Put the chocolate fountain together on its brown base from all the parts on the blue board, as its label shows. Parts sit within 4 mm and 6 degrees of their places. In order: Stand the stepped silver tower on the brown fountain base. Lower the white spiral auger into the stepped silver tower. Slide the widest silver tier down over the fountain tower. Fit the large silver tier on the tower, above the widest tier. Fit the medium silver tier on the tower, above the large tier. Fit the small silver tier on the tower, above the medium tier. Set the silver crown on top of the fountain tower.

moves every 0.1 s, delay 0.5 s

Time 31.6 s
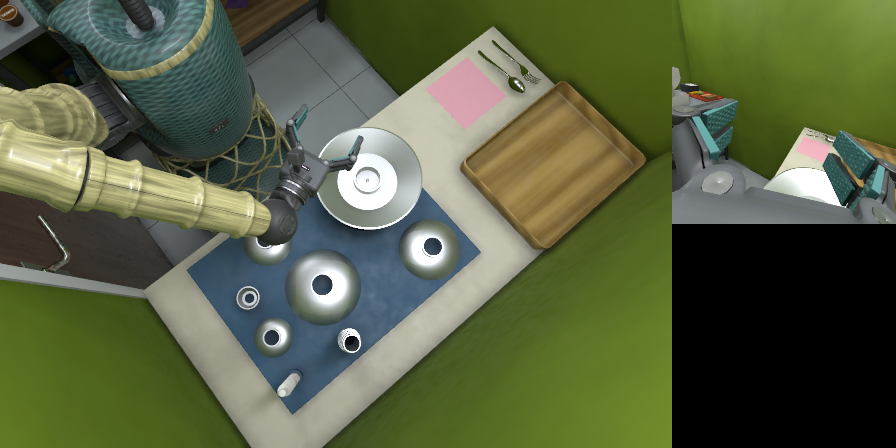C577 R495693344545509589588515454112e380606298

hold
R500499500
R500495500e500496500
R500491500e500491500
R500487501e501486500
R500483501e501483500
R500479500e499480500
R500476500e498479501
R500475500e498478501
R500476501e499478501
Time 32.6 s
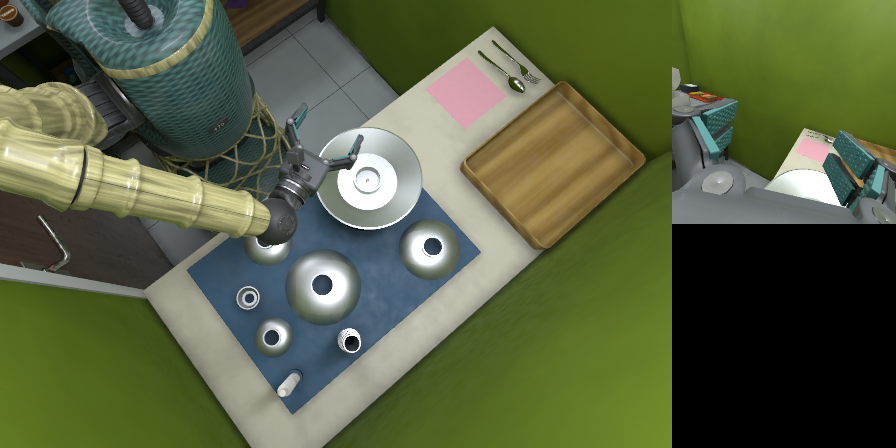C577 R495691344545509589588515454112e380604298

R501479501e500479500
R501480500e501480500
R500480500e500480500
R500480500e500480499
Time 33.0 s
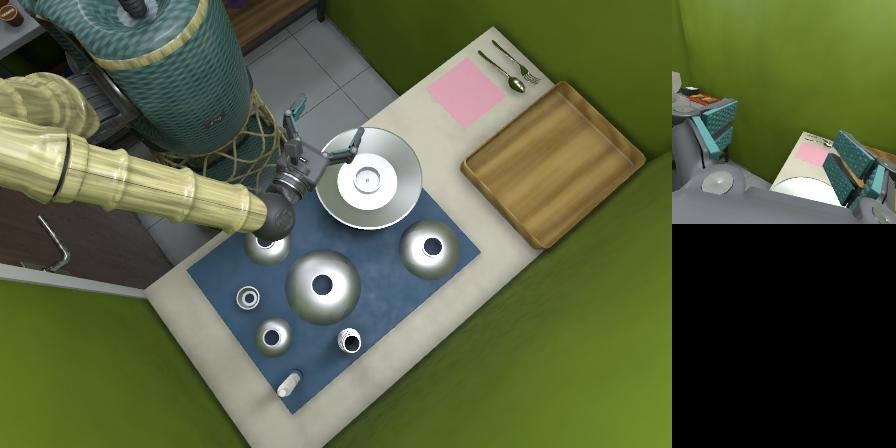C577 R495682344545509589588515454112e379596298

R500480500e500480499
R500480500e500479500
R500479501e500479500
R500479501e500479500
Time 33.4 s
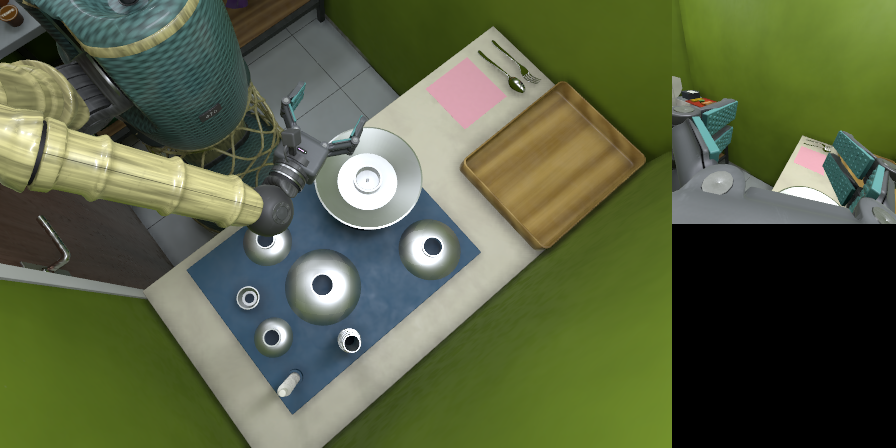C577 R495671344545509589588515454112e379584299

R500479500e500479500
R500480500e500479500
R500479500e500479500
R500480501e501480499
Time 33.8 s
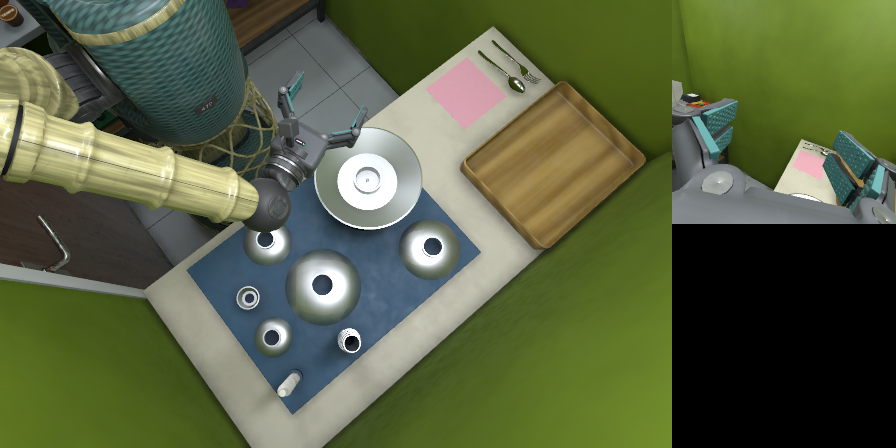C577 R495663344545509589588515454112e379578299

R501479501e500479499
R501479500e500479500
R500478500e500479501
R500479500e500479500
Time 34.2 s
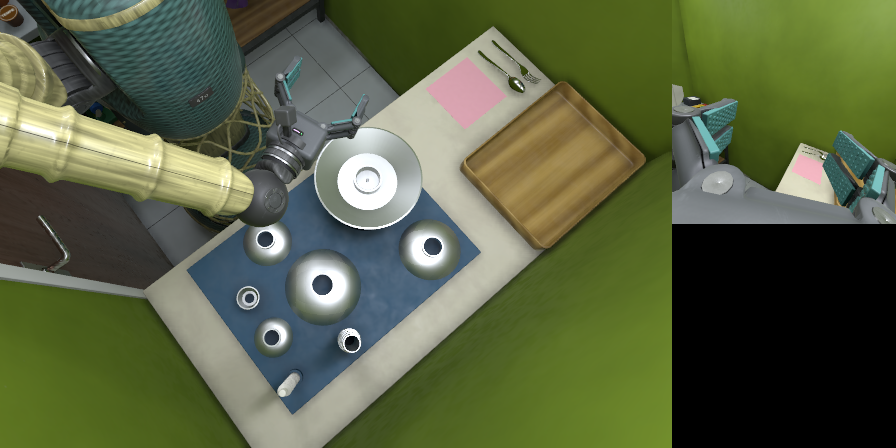C577 R495654344545509589588515454112e379568299

R500479500e500479500
R500480500e500480499
R500480501e500480500
R500480501e500480500
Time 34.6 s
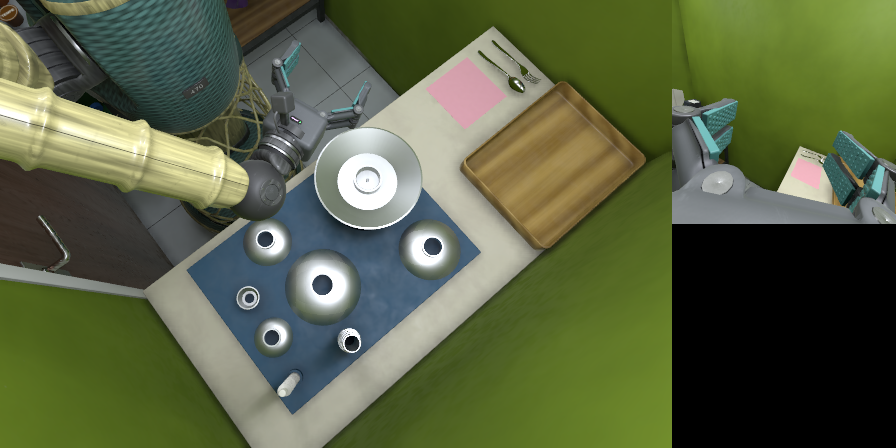C577 R495645344545509589588515454112e379559299

R500480501e500480500
R500480500e501480499
R500482500e502480498
R500487500e504482498
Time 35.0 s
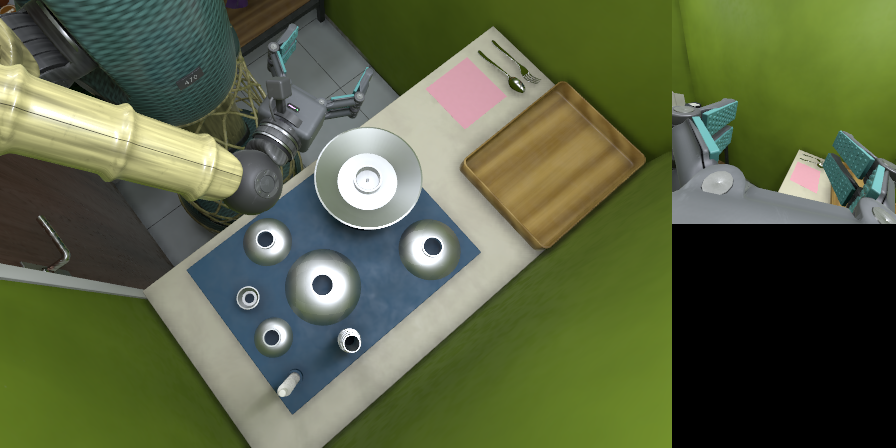C577 R495635344545509589588515454112e379548299

R501491500e503488499
Re501495500
R500498500
hold
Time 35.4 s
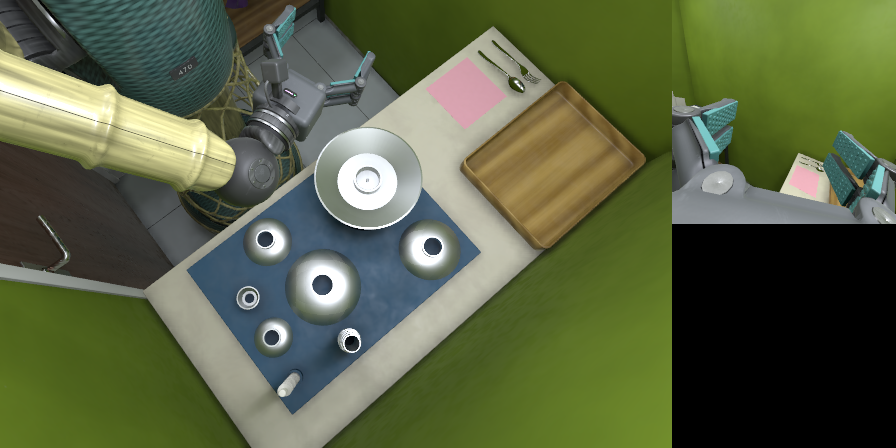C577 R495627344545509589588515454112e379542299

hold
hold
R501500500500500500460
R501504498499502500500
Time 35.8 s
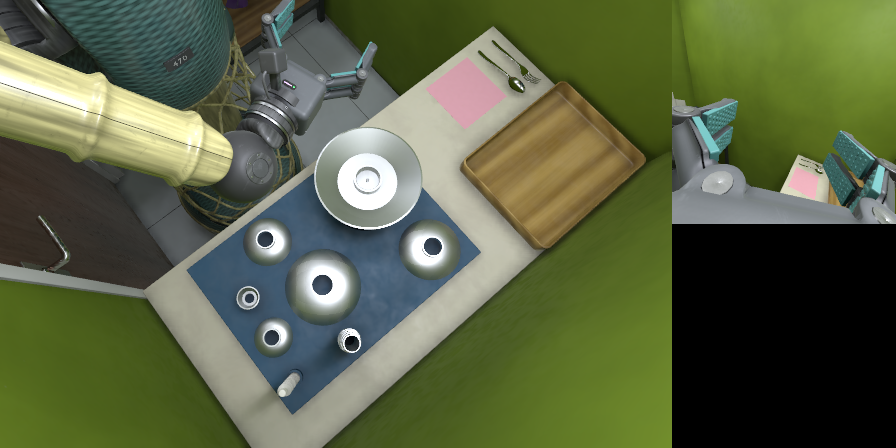C577 R496623344545509589588515454112e380536298

R502508494497504501500
R503514489496507502500
R505521484494510503500
R506528478493512504500e503496507
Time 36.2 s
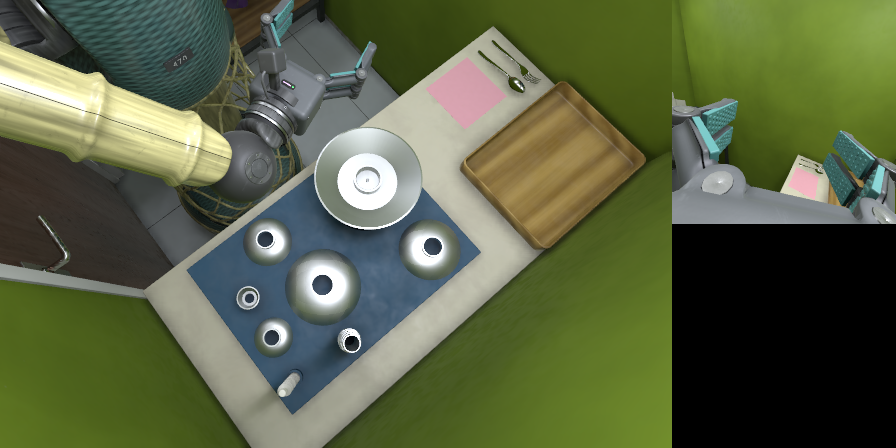C577 R495623344545509589588515454112e380536298

R506532473492515505500
R505535471491516506500
R503536469491516506500e505498505
R501536466492517506500e507500503
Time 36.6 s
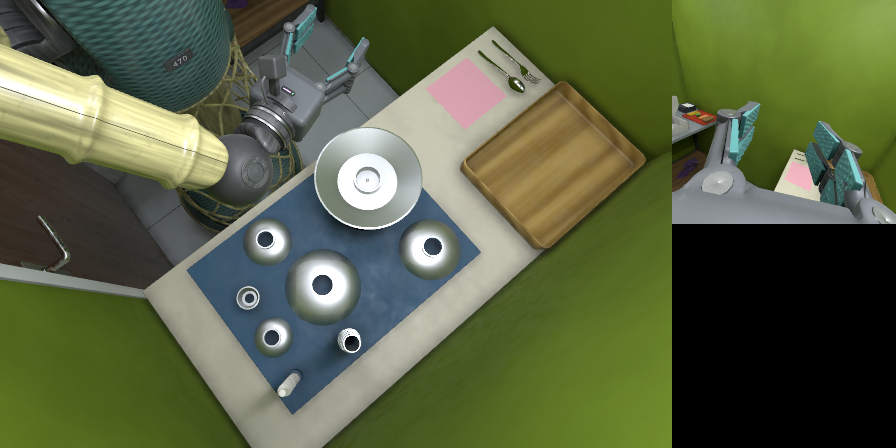C577 R496627341550513586584515448072e380536298

R500538464493517506500e508501501
R498538463494517506500e509503499
R496538462494518507500e511504498
R494538461494518507500e514504498
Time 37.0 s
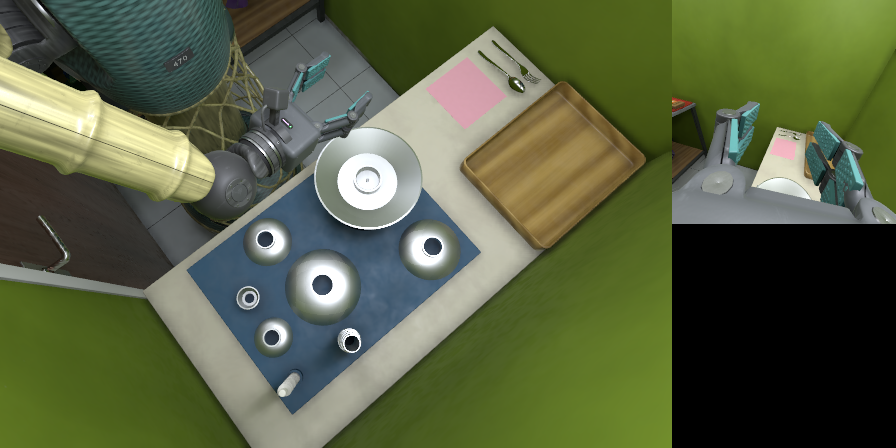C577 R499642328567527569569512429072e382535301

R494539460495517507500e519506498
R494539459496517507500e523508499
R493538459496518506500e526508501
R492538459496518506500e531509502
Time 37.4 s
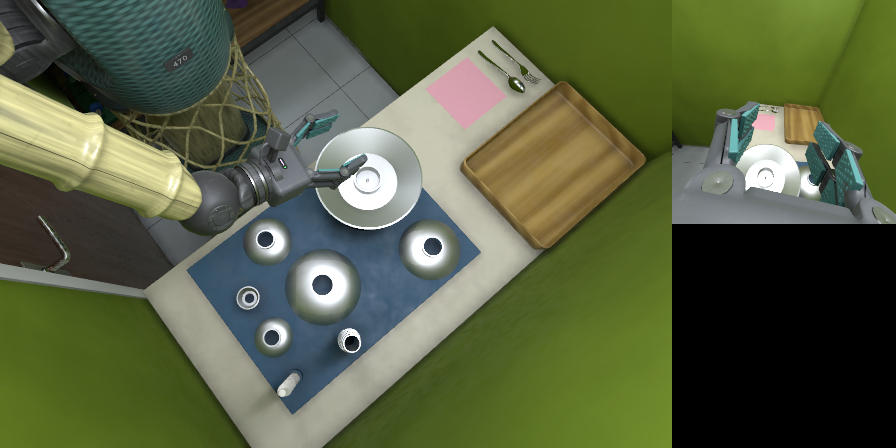C577 R499656314578538551551510415072e385537300

R491537459497517506500e534511503
R491537460498517505500
R491537459498517505500
R491537459498518504500
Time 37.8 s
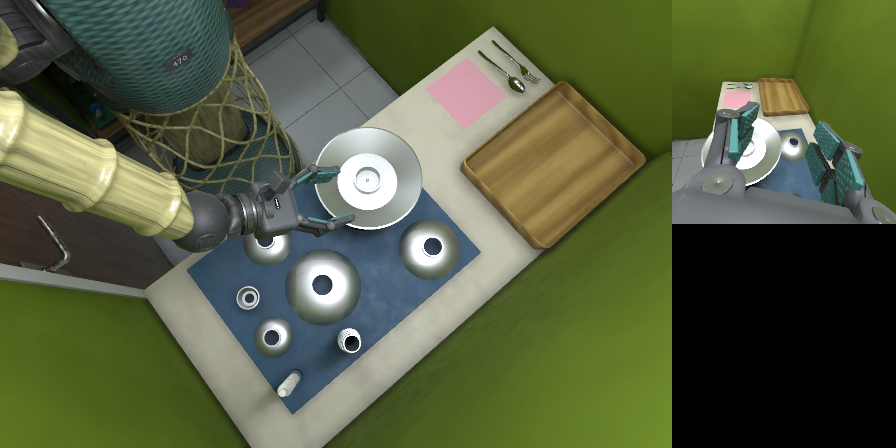C577 R497673297583548527527507404072e392539298

R490537459498518504500
R490537461498517504500
R490536462498517503500
R491532466498515502500
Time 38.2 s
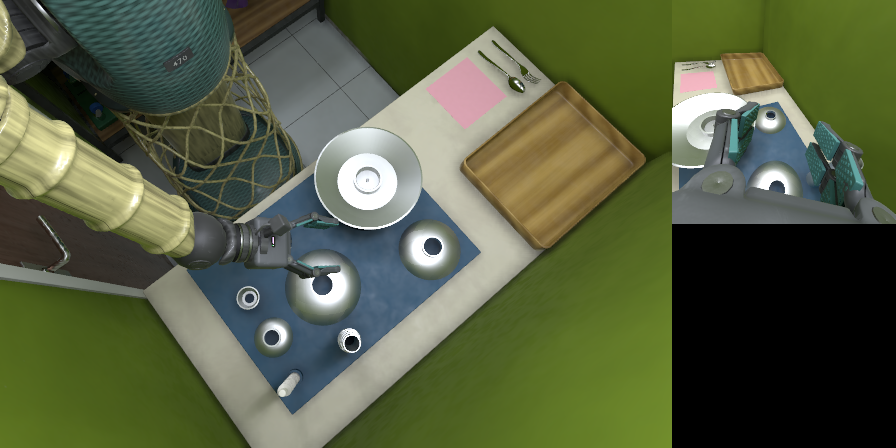C577 R492691277583556502499505400072e409547297

R492526472499512502500
R494518480499509501500
R497512488499507501500
R499507493
